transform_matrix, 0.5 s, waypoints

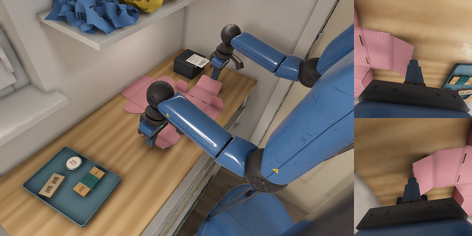R 547 -182 47, 15 -3 -99, -18 98 -6, 0. L 461 271 47, 13 8 -99, -19 98 6, 0. Base. Camera 93 560 674, 45 -51 -73, -70 -71 6
right matrix: -0.972 -0.185 0.147 0.547 -0.191 0.981 -0.029 -0.182 -0.139 -0.056 -0.989 0.047; gripper: 0.000
left matrix: -0.974 -0.190 0.126 0.461 -0.180 0.980 0.082 0.271 -0.139 0.057 -0.989 0.047; gripper: 0.000
base: 0.000 0.000 0.000

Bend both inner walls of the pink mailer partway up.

right matrix: -0.976 -0.185 0.111 0.534 -0.165 0.972 0.168 -0.107 -0.139 0.145 -0.980 0.111
left matrix: -0.969 -0.187 0.163 0.475 -0.207 0.971 -0.115 0.196 -0.137 -0.145 -0.980 0.113
